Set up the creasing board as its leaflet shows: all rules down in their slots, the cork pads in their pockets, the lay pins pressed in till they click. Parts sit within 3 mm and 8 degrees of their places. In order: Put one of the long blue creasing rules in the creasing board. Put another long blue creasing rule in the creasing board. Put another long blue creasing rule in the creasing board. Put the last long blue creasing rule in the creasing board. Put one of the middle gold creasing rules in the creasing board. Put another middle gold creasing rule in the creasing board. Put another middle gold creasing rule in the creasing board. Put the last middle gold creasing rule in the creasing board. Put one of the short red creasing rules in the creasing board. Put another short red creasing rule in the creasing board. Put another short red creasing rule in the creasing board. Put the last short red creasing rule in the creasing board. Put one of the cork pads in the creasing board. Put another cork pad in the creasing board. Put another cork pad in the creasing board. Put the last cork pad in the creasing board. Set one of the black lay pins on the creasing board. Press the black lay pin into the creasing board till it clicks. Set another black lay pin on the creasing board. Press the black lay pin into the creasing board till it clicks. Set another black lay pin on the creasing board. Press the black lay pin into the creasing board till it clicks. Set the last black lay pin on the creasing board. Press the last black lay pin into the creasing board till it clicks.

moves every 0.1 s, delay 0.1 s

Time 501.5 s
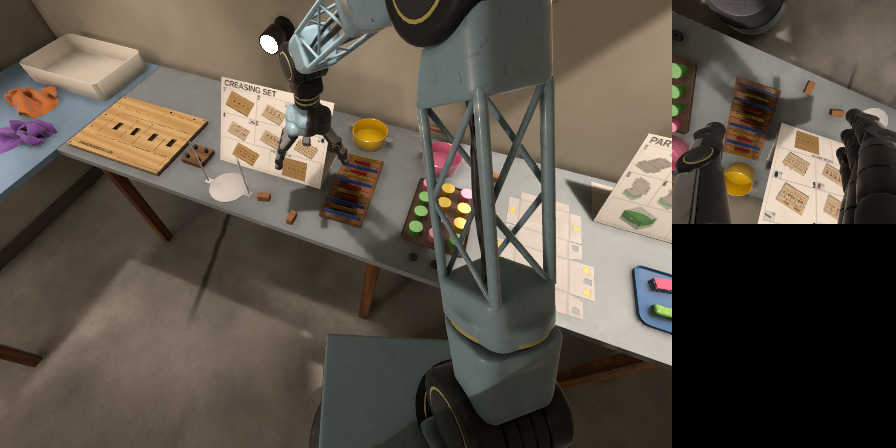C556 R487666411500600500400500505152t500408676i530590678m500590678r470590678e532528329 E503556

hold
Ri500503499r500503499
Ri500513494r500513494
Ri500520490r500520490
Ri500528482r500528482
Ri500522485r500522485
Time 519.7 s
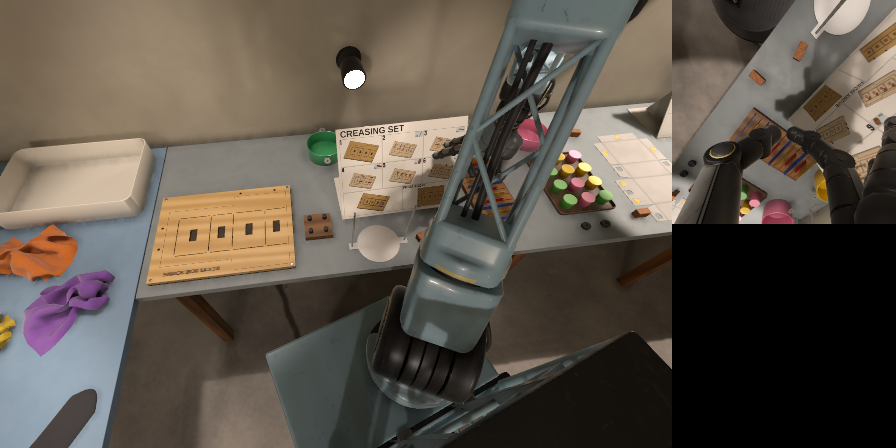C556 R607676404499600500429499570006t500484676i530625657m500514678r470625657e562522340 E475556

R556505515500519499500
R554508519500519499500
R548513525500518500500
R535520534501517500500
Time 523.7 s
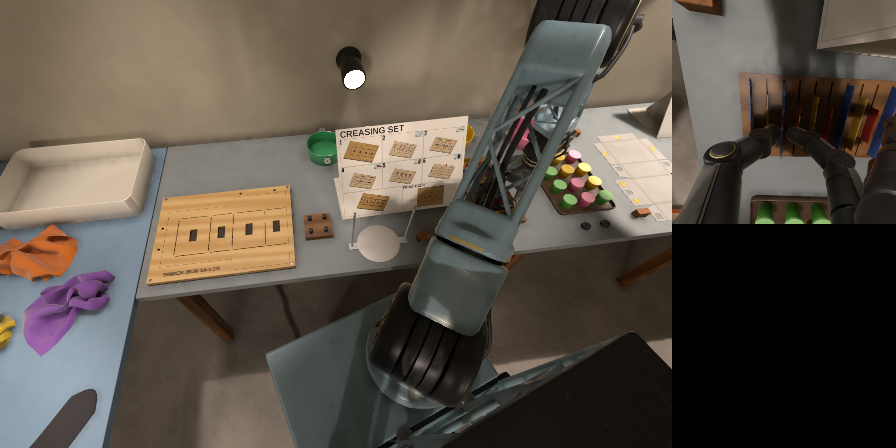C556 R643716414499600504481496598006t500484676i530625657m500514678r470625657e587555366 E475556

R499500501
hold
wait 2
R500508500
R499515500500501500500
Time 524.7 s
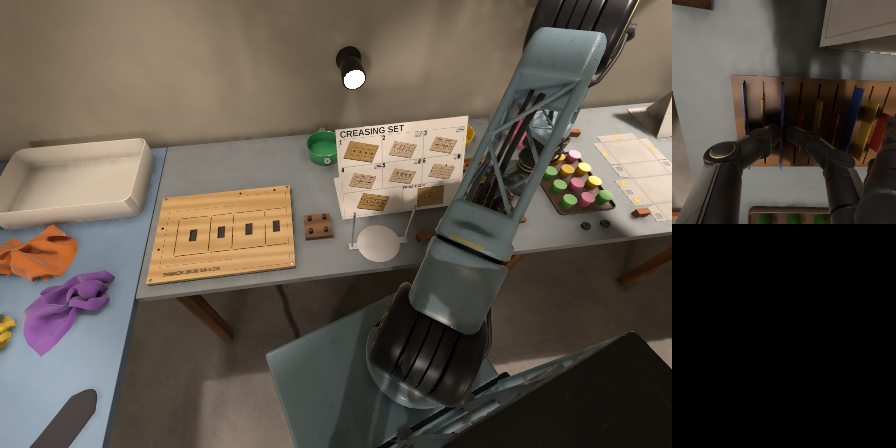C556 R642722414499600504481496598003t500484676i530625657m500511677r470625657e589559368 E475556

Rm500504502
Rt500503500m500501502
Rt500505500m500499502
hold
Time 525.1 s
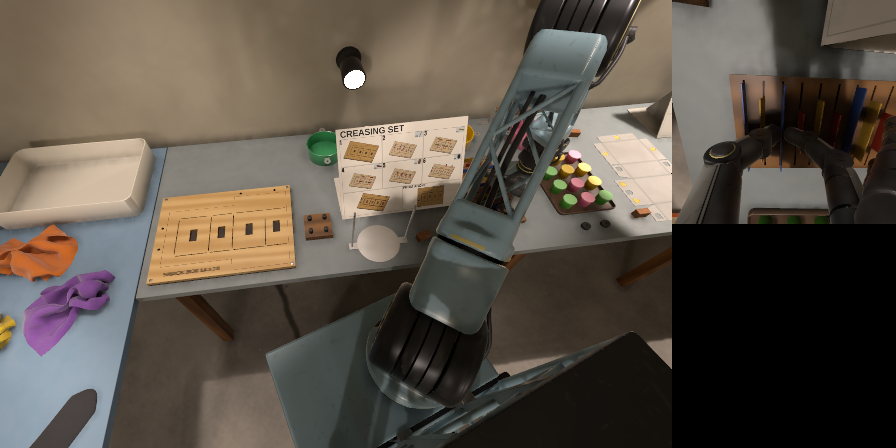C556 R643722414499600504481496598001t500485676i530625657m500509676r470625657e590560369 E475556

Rt500502499i500499501m500500499r500499501
Rt500505497i500495505m500493496r500495505
Rt500509495i500493506m500487493r500493506
R499498501t500510495i500493506m500486493r500493506
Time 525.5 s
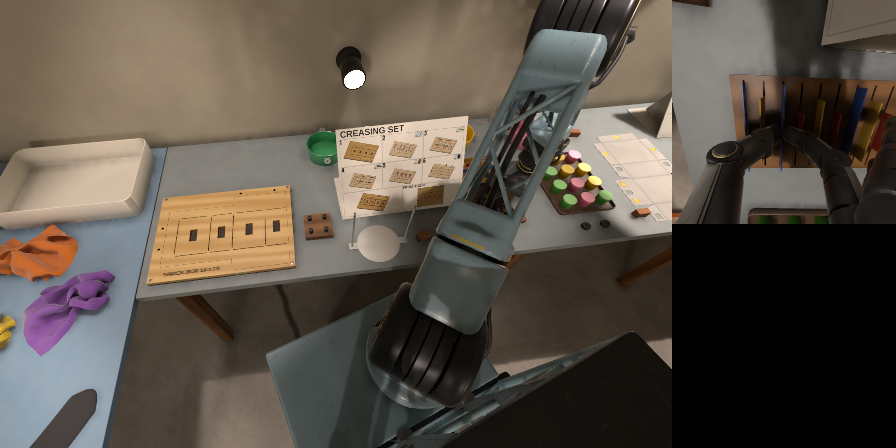C556 R643722414499600504482496598000t500487676i530624658m500508677r470624658e590560369 E475556

R499492500t500510496i500492506m500486494r500492506
R500485500i500492506r500492506
R500479500i500492506r500492506
R501482500i500492505r500492505
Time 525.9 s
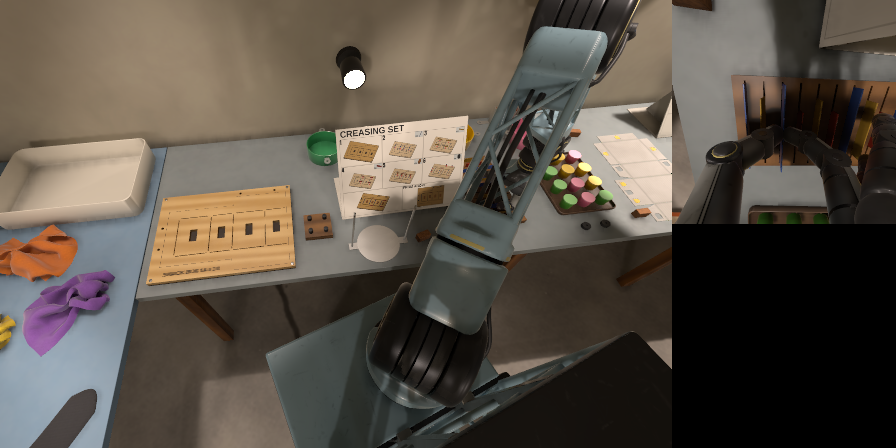C556 R642720414499600504481496598000t500488675i530614665m500508676r470614665e588558368 E475556

R500490499i500492505r500492505
hold
Ri500493504r500493504
hold
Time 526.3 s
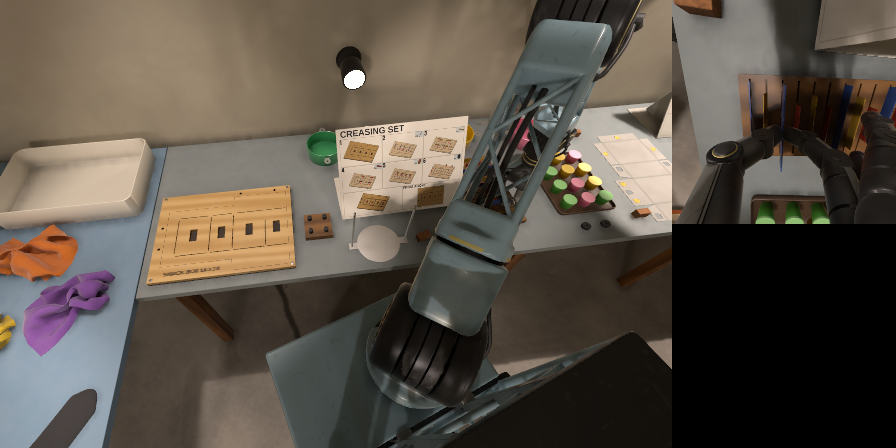C556 R642715414499600504481496598000t500488675i530605671m500508676r470605671e587555366 E475556

R498493499
R495482496i500496502m500486493r500496502
R489468492500498500500
R483458488500495500500
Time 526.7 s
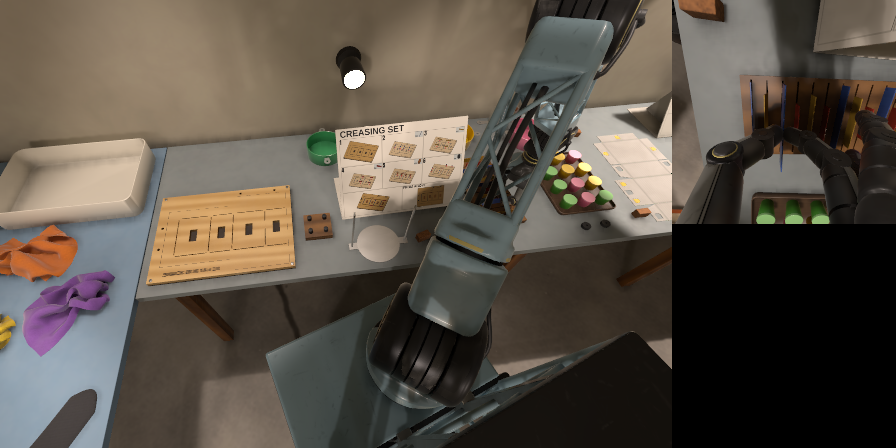C556 R641712413499600504481496598000t500488675i530600674m500508676r470600674e586552365 E475556

R478452485500494500500
R474450482500493500500i500498501r500498501e471460471
R472450480500493500500
R471452479499493500500
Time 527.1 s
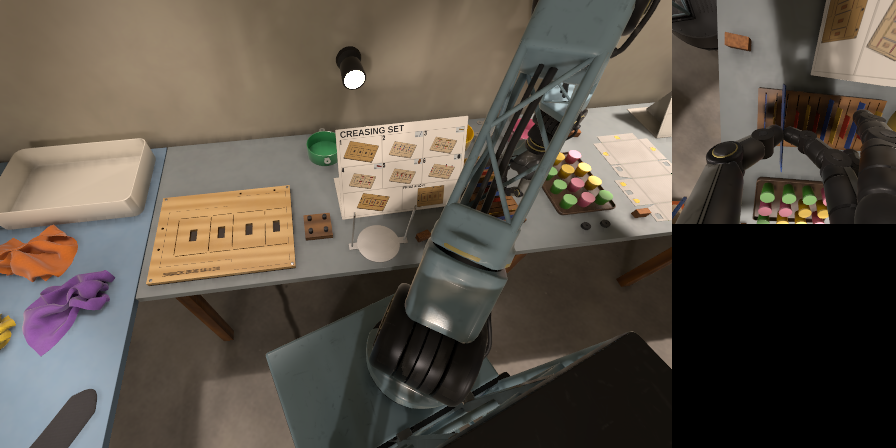C556 R633694408499600505474495596000t500488675i530598675m500508676r470598675e577537354 E475556

R468454479499492500500
R463458480499492501500
R458462481499492501500
R453468483499492500500
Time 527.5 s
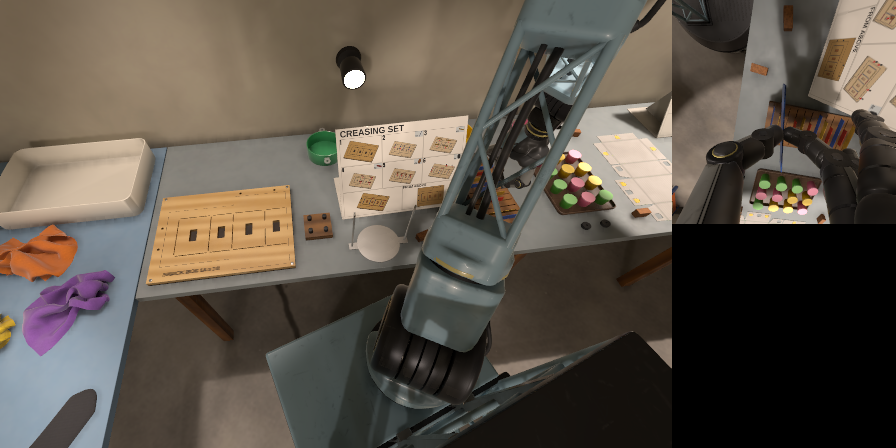C556 R620675399499600505464495593000t500488675i530597676m500508676r470597676e565522339 E475556

R449474484500491500500
R446479486500491501500
R445484486499492501500
R443488488499492500500
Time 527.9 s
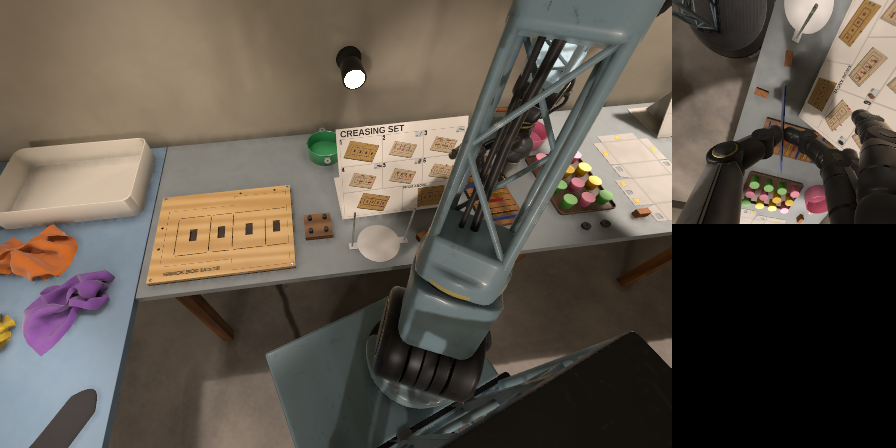C556 R600663393499600506453494588000t500488675i530597676m500508676r470597676e553512323 E475556

R441492489500491500500
R441493490500490501500
R441496491500491501500
R441498492500491501500
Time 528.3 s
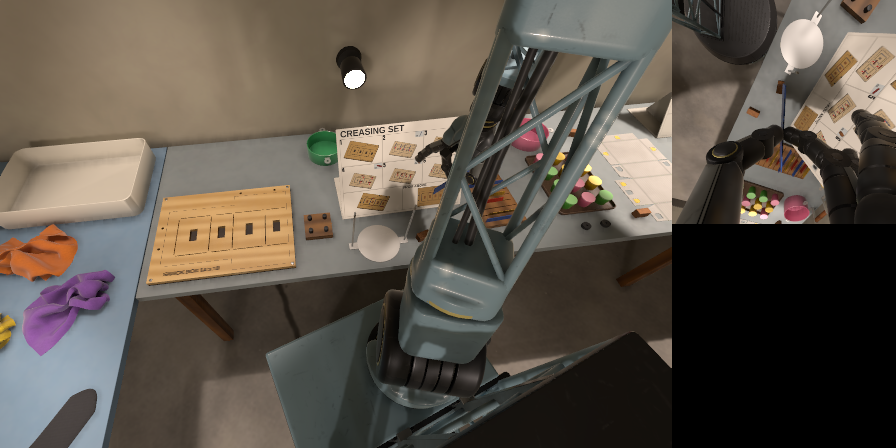C556 R577659388498600506442494581000t500488675i530597676m500508676r470597676e545507311 E475556

R440499491500491501500
R441499491500490501500
R441500492500490501500
R441500493500491501500
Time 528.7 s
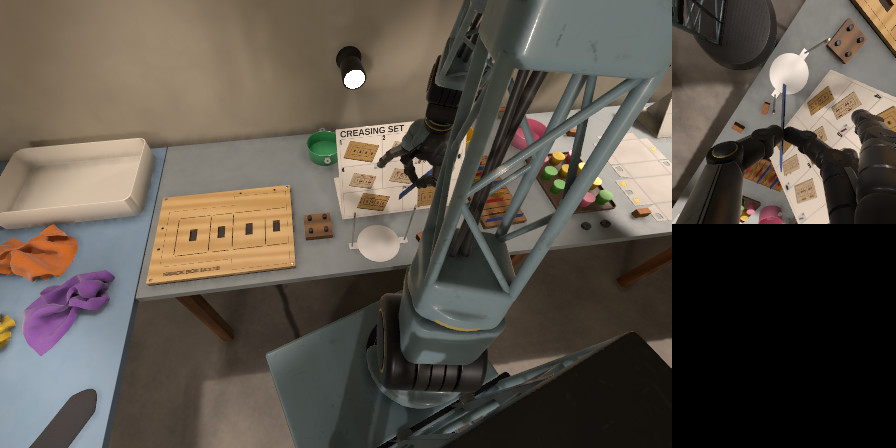C556 R552659384498600506432494573000t500488675i530597676m500508676r470597676e539504303 E475556

R441500492500491501500
R441500492500490501500
R441502493500490501500
R441503494500490501500
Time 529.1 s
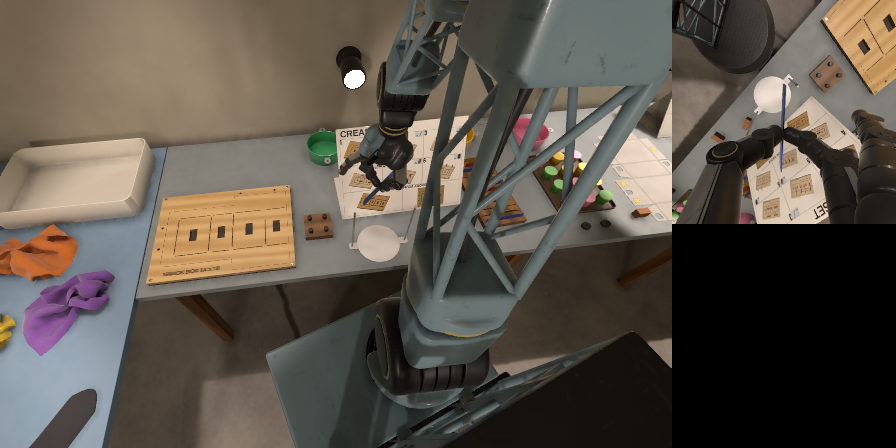C556 R528659381497600505423494563000t500488675i530597676m500508676r470597676e535504300 E475556

R441504494501490501500
R441505495501490501500
R441507496500491501500
R441509497500491501500
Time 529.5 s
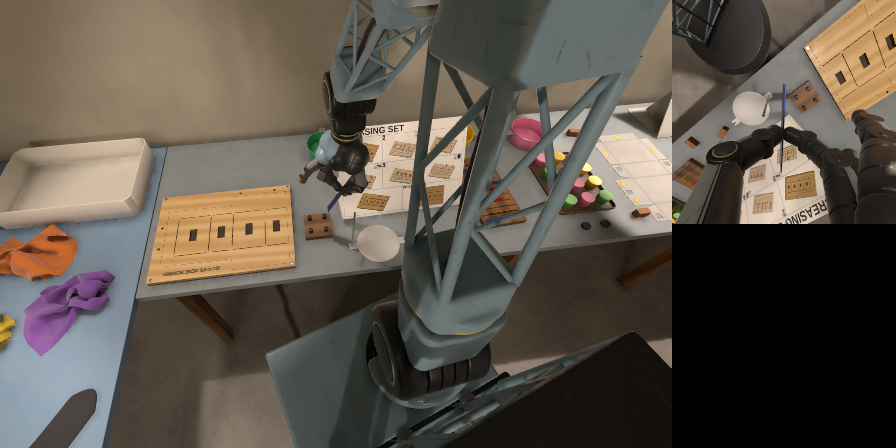C556 R504660379496600506415494552000t500488675i530597676m500508676r470597676e530504302 E475556

R442511498500491502500
R442512498501490502500
R442513500501490501500
R442514500500491501500
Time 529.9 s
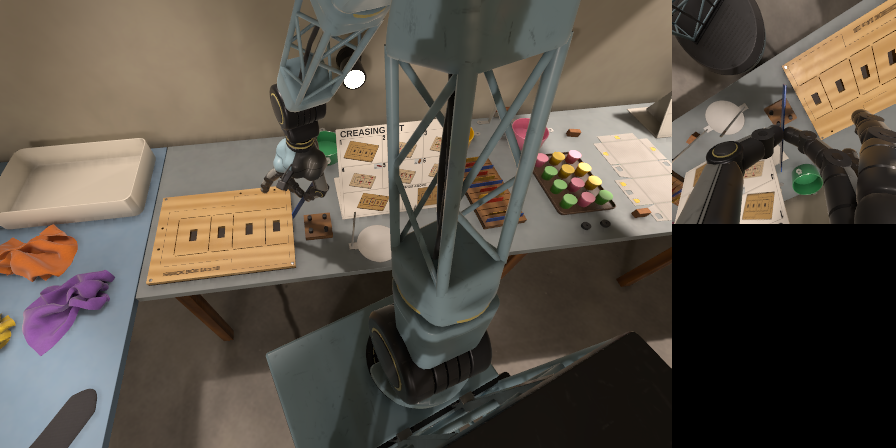C556 R480665377495600505409493540000t500488675i530597676m500508676r470597676e522507310 E475556

R442516501500491501500
R444517501501491502500
R444519502501491502500
R445520503501491501500
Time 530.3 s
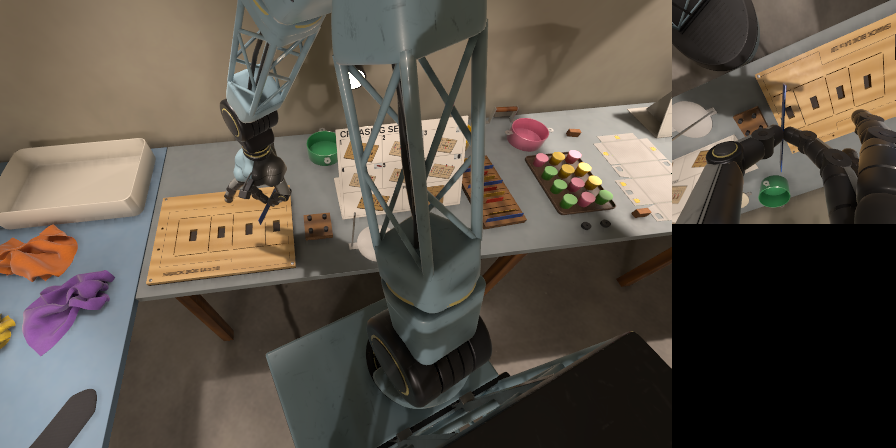C556 R456671377494600505404493527000t500488675i530597676m500508676r470597676e510512320 E475556

R445521504500491501500
R445522504500491501500
R446522505501492502500
R445522504501492502500e462525515
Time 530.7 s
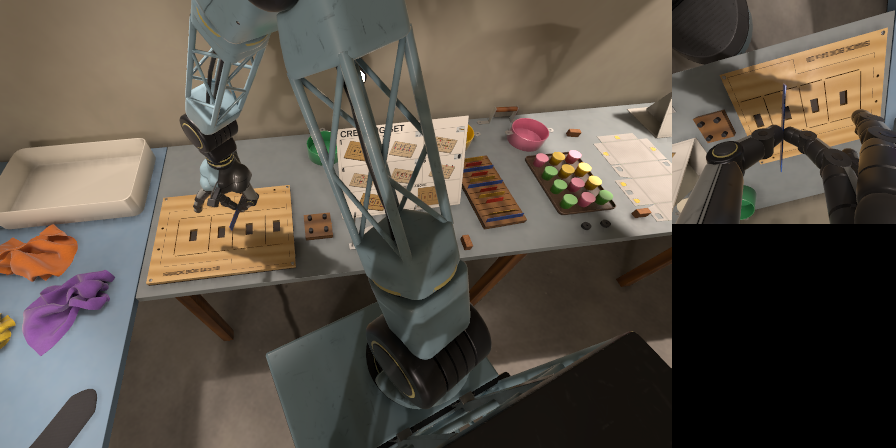C556 R433680379493600504401493515000t500488675i530597676m500508676r470597676e495521330 E475556

R446522505501492501500e462526514
R446522505501492501500
R446523506501492501500
R446523505501492501500
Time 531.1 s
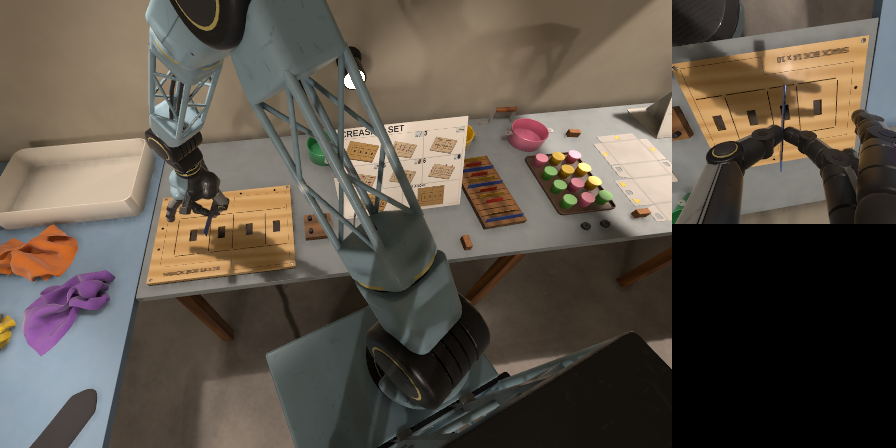C556 R411690380492600504400492504000t500488675i530597676m500508676r470597676e480533336 E475556

R446523504501493502500
R447524504501493502500
R451527505501493501500
R457531505501494501500
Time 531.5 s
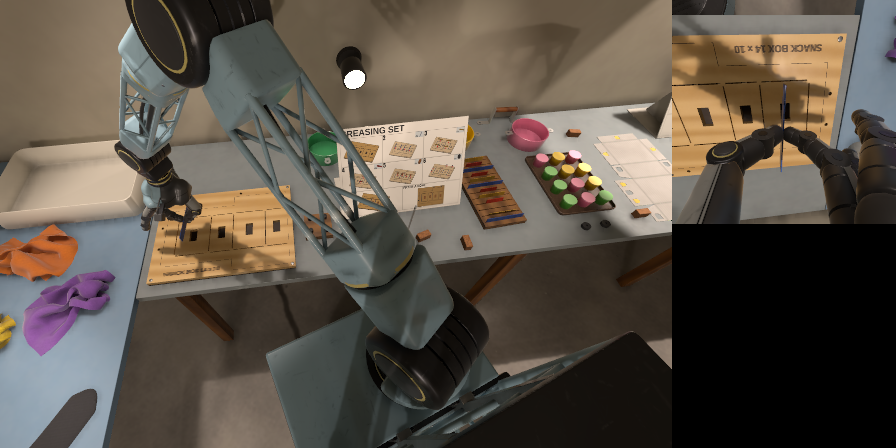C556 R389699382491600503401491493000t500488675i530597676m500508676r470597676e466547341 E475556

R468532504501495501500
R480527503
R490520502
R496513501t500509497i500499500m500485493r500499500
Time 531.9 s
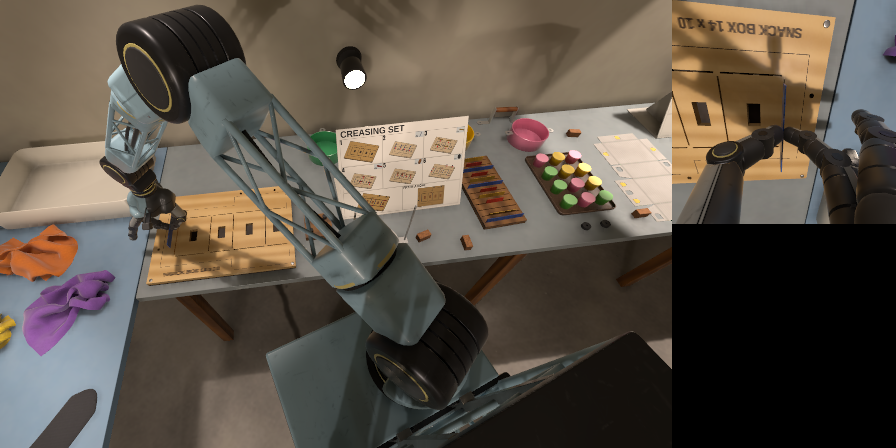C556 R375712383491600503401492486000t500488675i530597676m500508676r470597676e455561345 E475556

R500507500500500501500
R501504500
hold
R501501501
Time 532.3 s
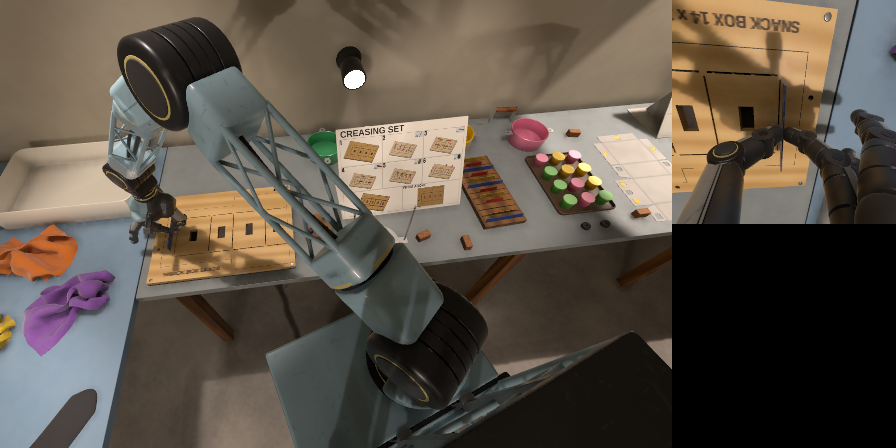C556 R373716383490599503401491486000t500488676i530595676m500508676r470595676e453564346 E475556

R501500501
hold
hold
R502505500500500499500
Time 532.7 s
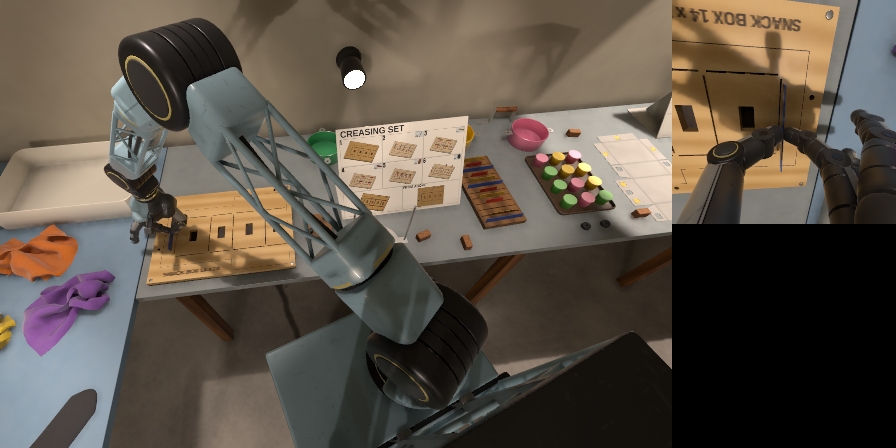C556 R373716383490599503401491486000t500488676i530596676m500508676r470596676e453565346 E475556

R503509499500500498500
R503510499
R501506500
R501504500
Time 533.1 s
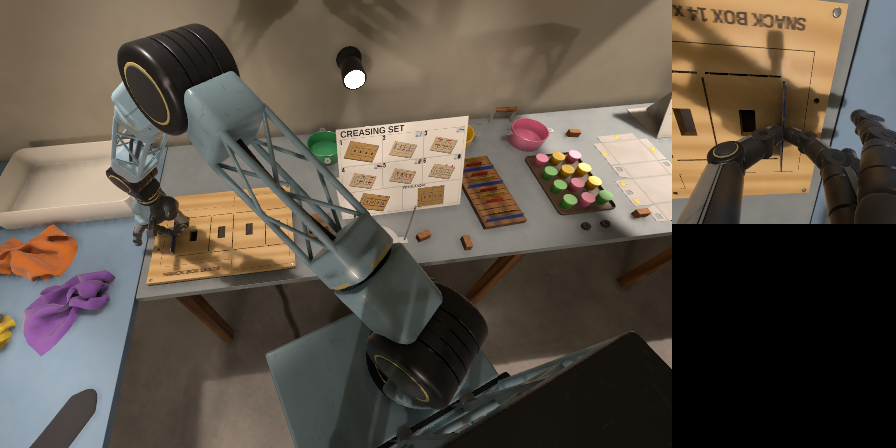C556 R374720383492600503401493486000t500488676i530596676m500508676r470596676e452566346 E475556

R500504500
R500504499
R500503498
R500504498499500500500
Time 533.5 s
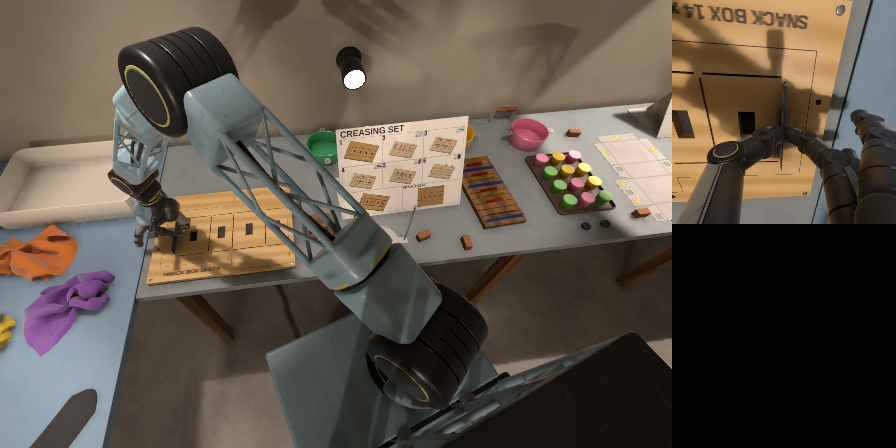C556 R374721383492600503401492486000t500488676i530596676m500508676r470596676e452568346 E475556

R500506499498500500500
R500504501
hold
hold
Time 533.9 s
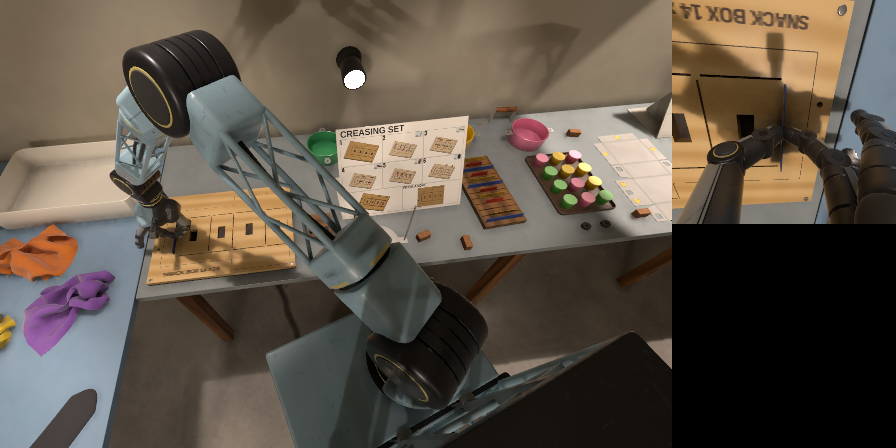C556 R374723382492600501401492486000t500488676i530596676m500508677r470596676e451569347 E475556

Rt500506497i500499500m500488494r500499500
R501500501t500502499m500496498
Rt500499500i500501500m500501500r500501500
Ri500501500r500501500
Rt500499500
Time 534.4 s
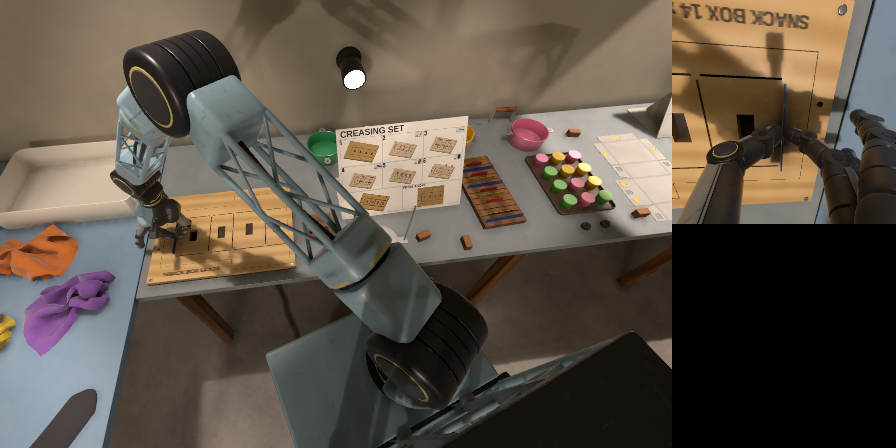C556 R374723383492600501401492486000t500487676i530595676m500509677r470595676e452569348 E475556

Rt500498500m500500499
Rt500496500m500502499
Rt500493500i500509495m500506500r500509495
Rt500493500i500517490m500506501r500517490
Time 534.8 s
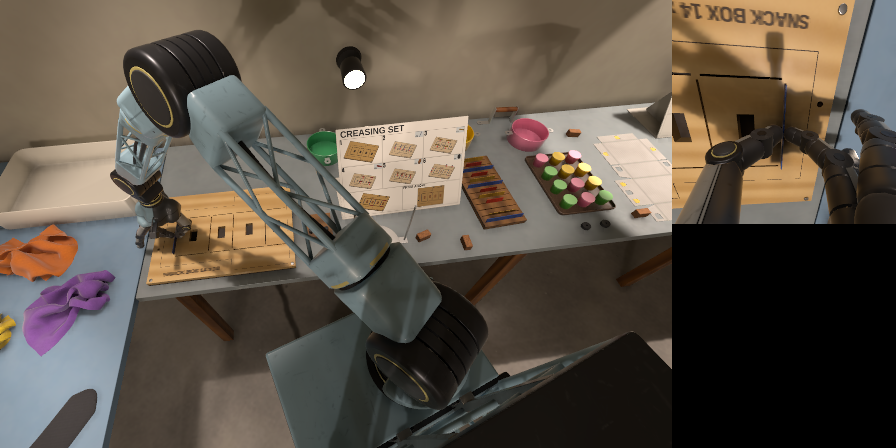C556 R374723383492600501401492486001t500486675i530596676m500510676r470596676e452569348 E475556

Rt500493501i500519489r500519489
R500499500i500518488r500518488
R500494500t500496501i500513490m500501501r500513490
R501488500t500499501i500510492m500500501r500510492
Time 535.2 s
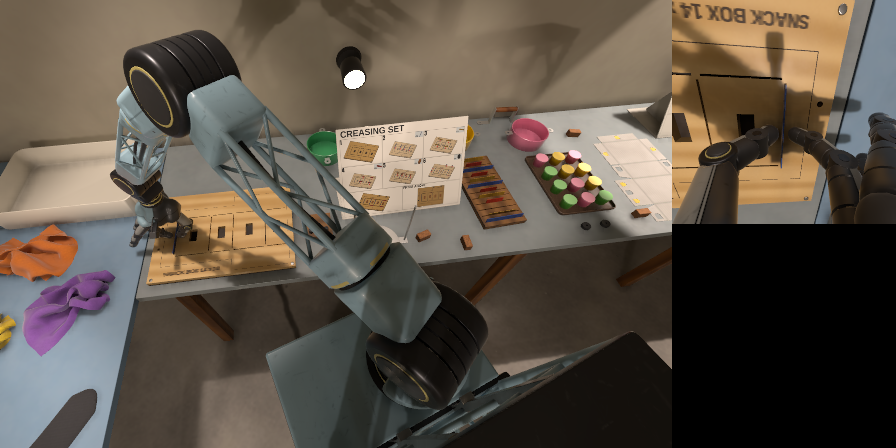C556 R374722383492600501401492486012t500480676i530615665m500516677r470615665e452569348 E475556

R505479500t500505500m500498501
R511472500500501500500
R521465501500503499500t500503499m500497499
R531462501499505499500t500507498i500497502m500489496r500497502
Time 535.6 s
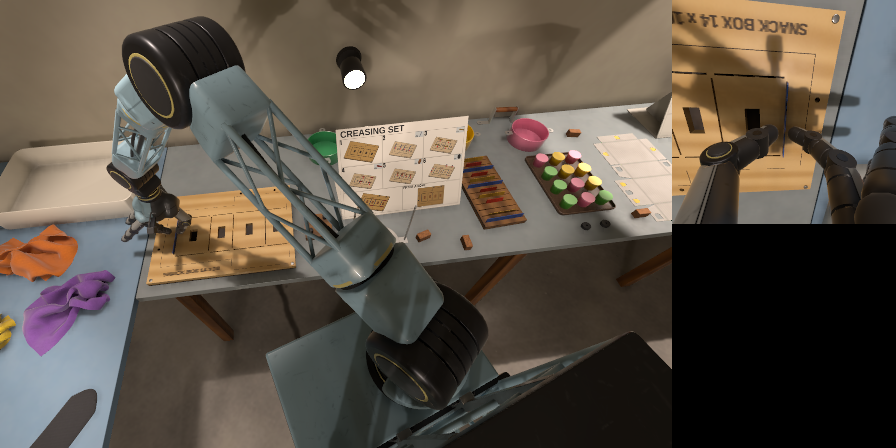C556 R377715383492600501401492486010t500481676i530625657m500515678r470625657e455563346 E475556

R542465503499507500500t500501499i500499500m500498499r500499500
R550471504499507500500t500505499i500498502m500494498r500498502
R555478504500508499500t500499501i500502498m500505502r500502498
R556482504500508499500
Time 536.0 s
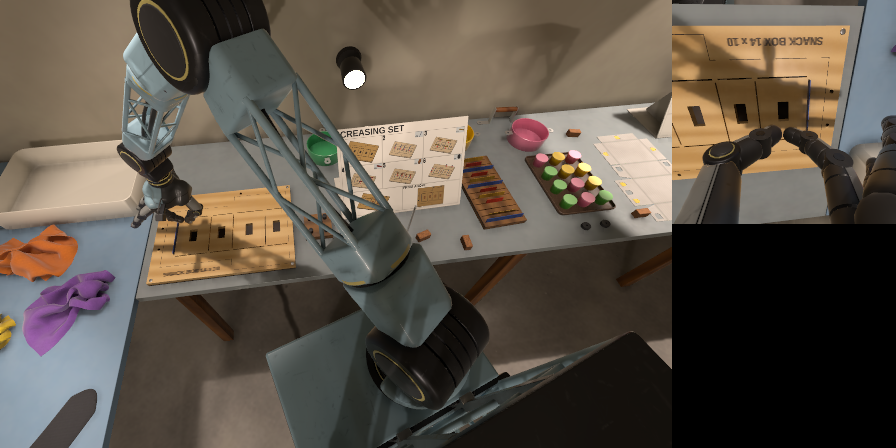C556 R392701384492600502400492495001t500485675i530623658m500509676r470623658e467548344 E475556

R557484504499508499500
R557483505499508499500
R558484505499509499500i500503497r500503497
R557484504499509499500i500503497r500503497
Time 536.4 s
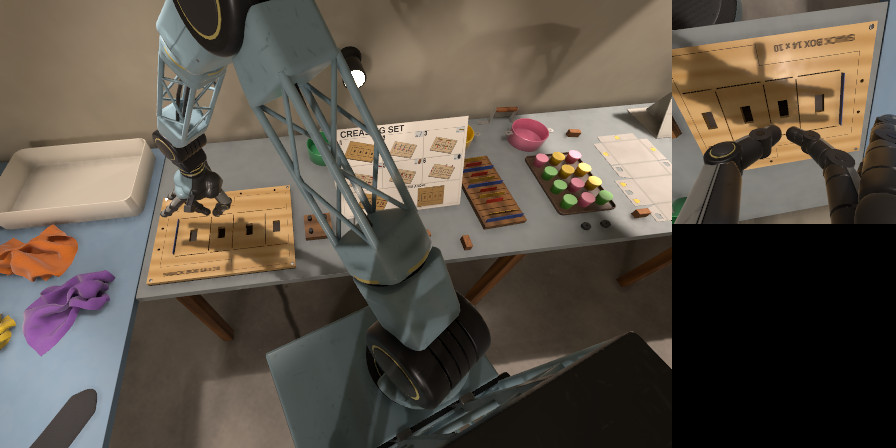C556 R415694385492600503401492506005t500484676i530620661m500513678r470620661e481535341 E475556

R557484504499509499500i500503497r500503497
R557484504499509499500i500503497r500503497
R557485504500509499500i500503497r500503497
R557486504500509499500i500503497
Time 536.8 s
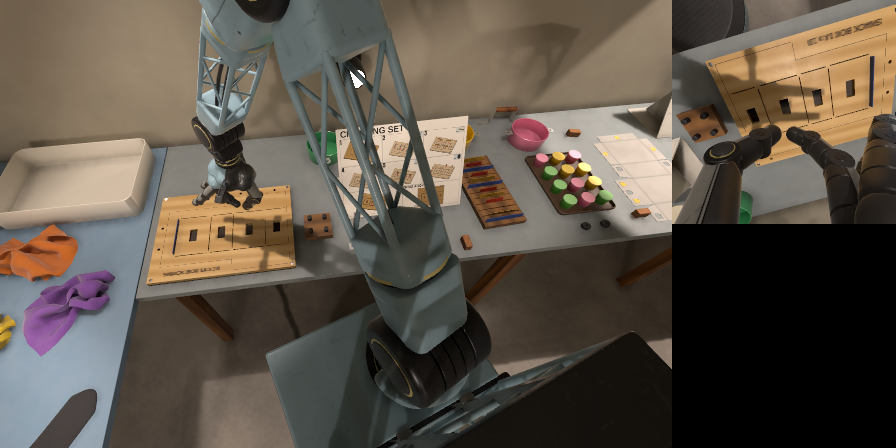C556 R438687387493600503402492519005t500484676i530617663m500513678r470617663e495526338 E475556

R557486504499509499500i500504496
R557487504499509499500
R558489505499509499500i500506495
R558490504499510499500r500506495
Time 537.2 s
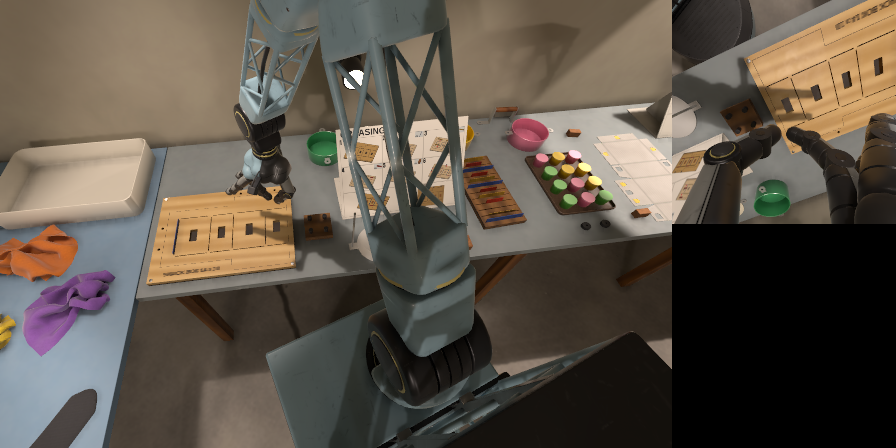C556 R462681389493600504406492532005t500484676i530615665m500513678r470616665e509519333 E475556

R558490504500510499500
R558491504500510499500i500505496
R559493504499510499500i500505496r500505496
R559494505499510499500i500505496r500505496
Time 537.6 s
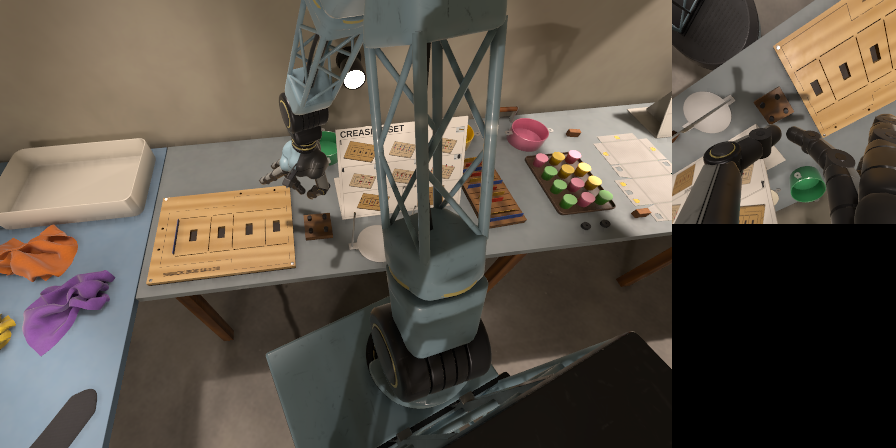C556 R486677391494600505411493545005t500484676i530618663m500513678r470618663e520514328 E475556

R559495504500510499500i500505496r500505496
R558495504500510499500r500504496
R558497504499510500500r500503497
R559497505499510500500i500502498
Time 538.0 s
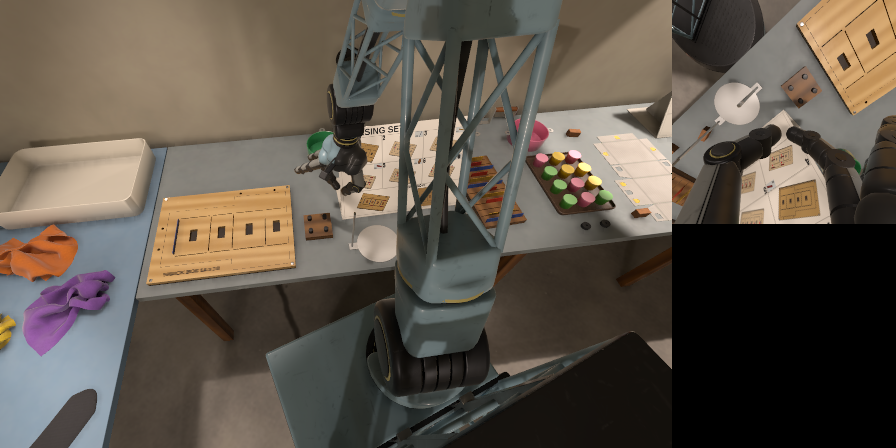C556 R510675392495600505418493557005t500484676i530623658m500513678r470623659e530511325 E475556

R559498504500510499500
R559499503500510499500
R558500504500509499500
R559501505500510499500
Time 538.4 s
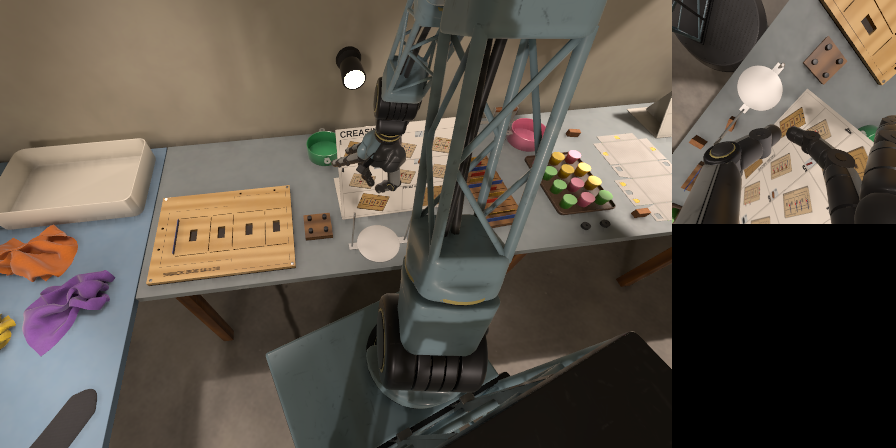C556 R534674394495600505427493568005t500484676i530623659m500513678r470624657e539511324 E475556

R559500504500510499500
R559500504499510499500
R559500504499509499500
R558501504500509499500
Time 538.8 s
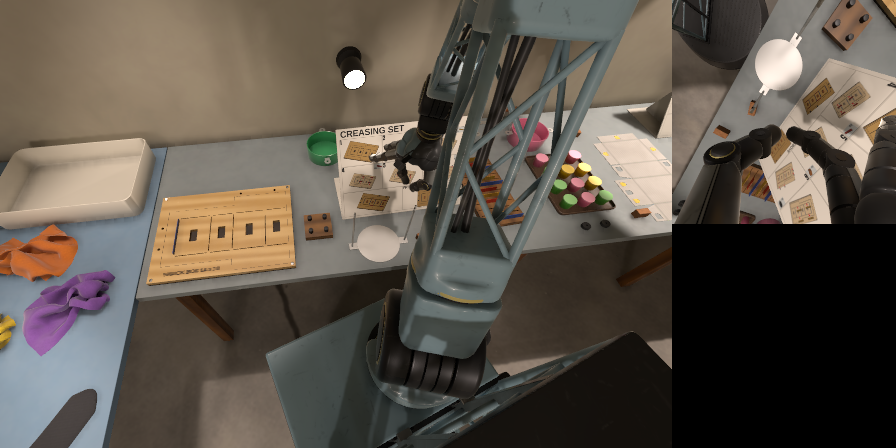C556 R558674396496600505437494578005t500484676i530623659m500513678r470625657e547512325 E475556

R558502504500509500500e518507509
R558503504500509500500
R559505504500509499500
R559507504500510499500
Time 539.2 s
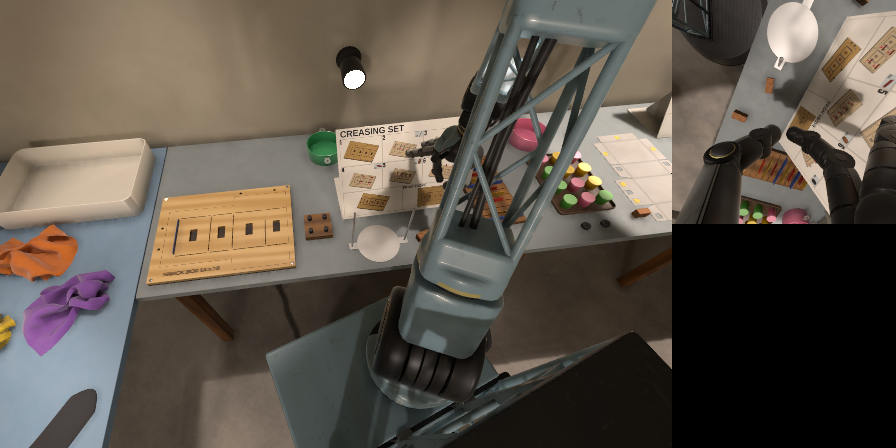C556 R582675398496600505448494585005t500484676i530623659m500513678r470625657e555514329 E475556

R558510504500509499500
R557513504500509499500
R556517504500508499500
R554521504500508500500
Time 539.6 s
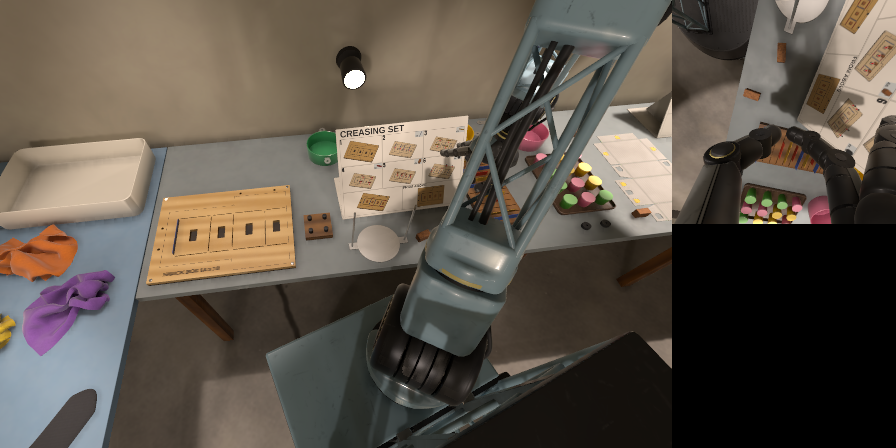C556 R606679399498600505459495591005t500484676i530623659m500513678r470625657e566520335 E475556

R550528503500508500500
R547534503501508499500
R542539503501508499500
R539542503501508499500
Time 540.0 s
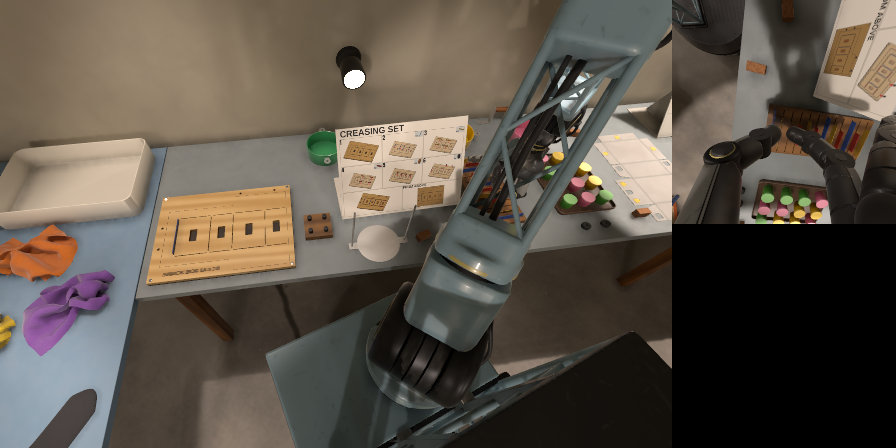C556 R627690401498600504470495595005t500484676i530623659m500513678r470625657e579530344 E475556

R534544502500507499500
R528542502500506499500
R518535502
R511527501501502499500
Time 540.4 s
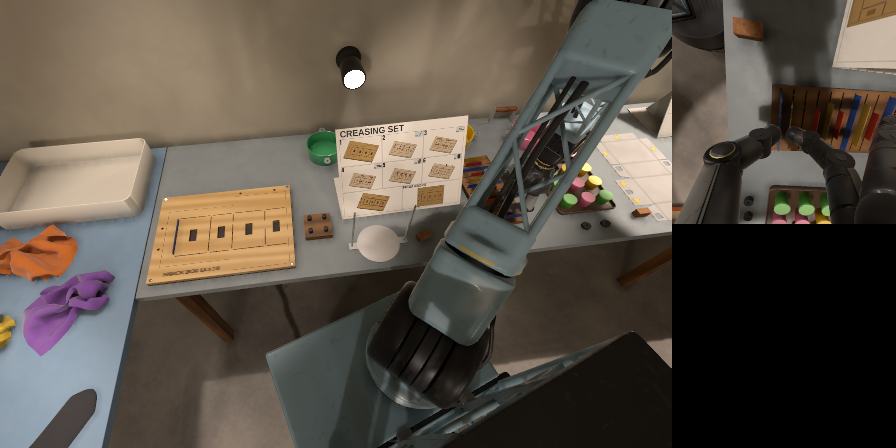C556 R642707402498600504480496598005t500484676i530623659m500513678r470625657e592544353 E475556

R505516500
R501509500
hold
R499502500
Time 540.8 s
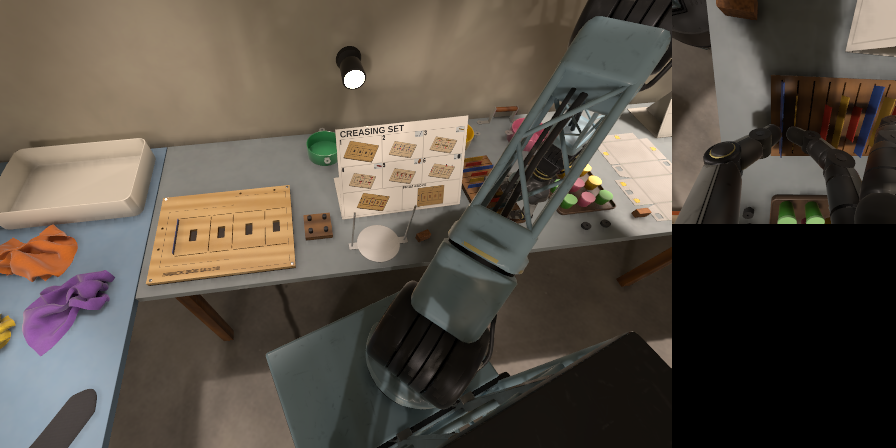C556 R645715402499600505482495598005t500484676i530623659m500513678r470625657e597550355 E475556

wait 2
R499500500
hold
R500501500
R501507500500499501500
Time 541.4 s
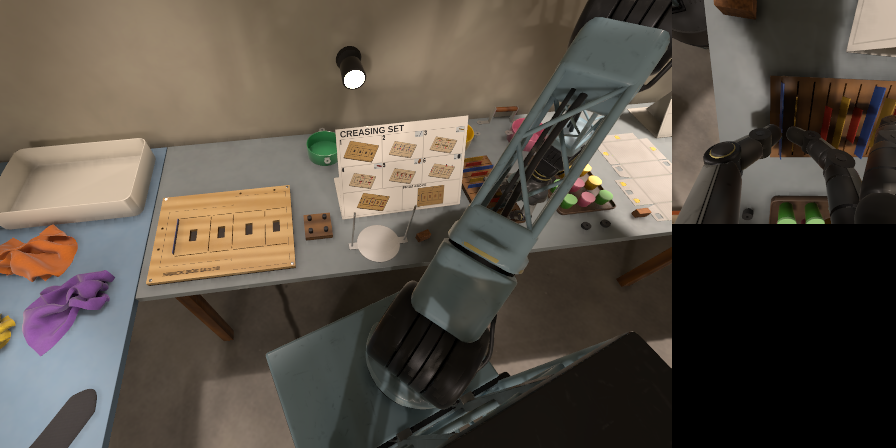C556 R645716402499600505481495598005t500484676i530623659m500513678r470625657e597550356 E475556

R501514500
R501517500
R501514500
R500508500
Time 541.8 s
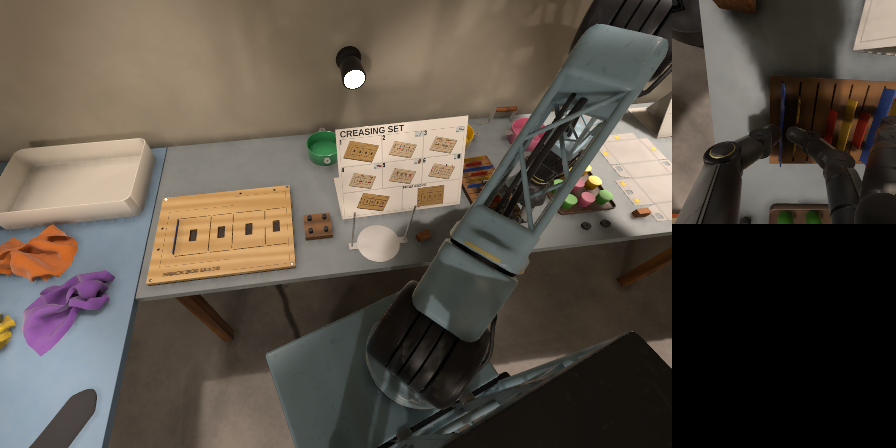C556 R645721402498600505481495598005t500484676i530623659m500513678r470625657e599554357 E475556

R500504500
Rm500504502
Rt500501500i500502498m500502502
Rt500505500m500499501
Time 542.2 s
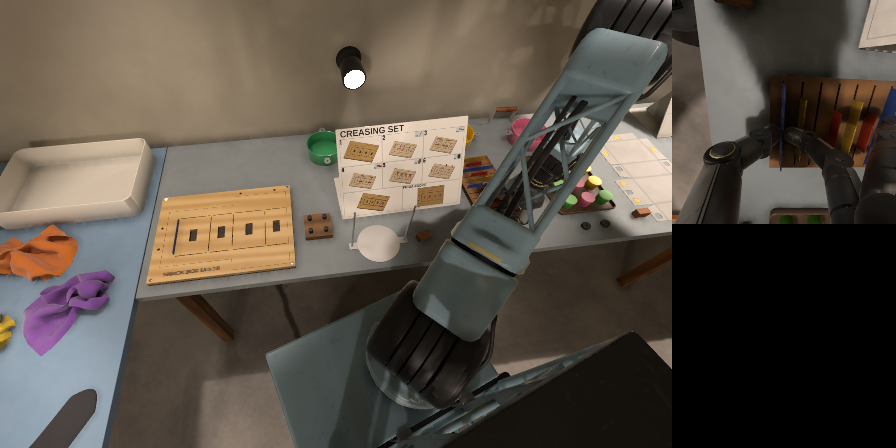C556 R645722402498600505481495598002t500484676i530623659m500510677r470625657e601555357 E475556

Rm500498501
Rm500497501
Rt500502498i500502498m500496498r500499501
Rt500506497i500498501m500489495r500493506
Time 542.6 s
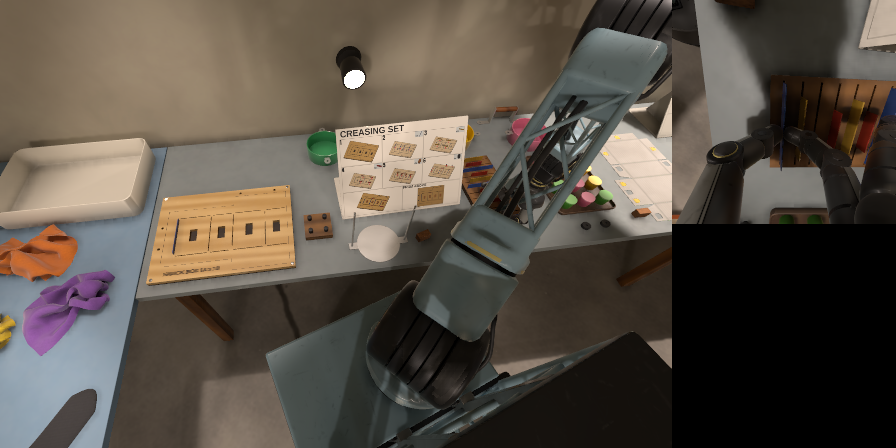C556 R645722402498600505481495598000t500487676i530622659m500509678r470625657e601555357 E475556

R499501501t500510495i500494505m500484492
R499495501i500492506m500486493r500492506
R500489500t500511496i500494505m500485493r500492506
R500482500i500495503r500492506
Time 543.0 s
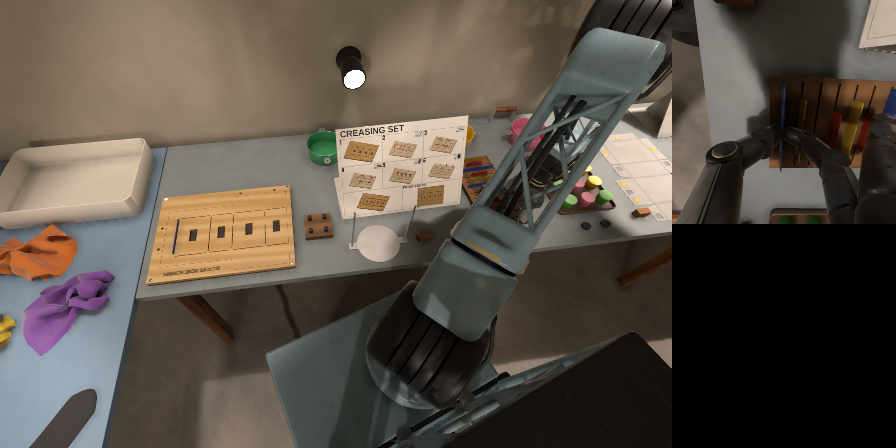C556 R645722402498600505481495598000t500487675i530614666m500507677r470618663e600555357 E475556

R501479499i500498501r500492505
R500485500i500498501r500492505
Ri500494503r500492505
R500500500i500494504r500492505
